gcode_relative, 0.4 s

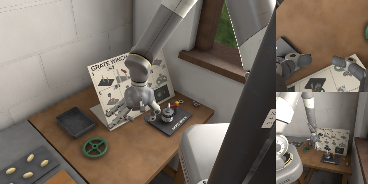R 380 276 94, -1 -1 -100, -2 100 -1, 40, tips 0 -33 158, 30 117 164, 0 30 160, -30 125 157. Base. Camera -267 336 726, 80 -7 -60, -7 -100 2

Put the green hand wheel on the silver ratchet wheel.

G91 G1 X-28.8 Y85.8 Z-23.6 A-0.4 B0.0 C0.6 S39.6
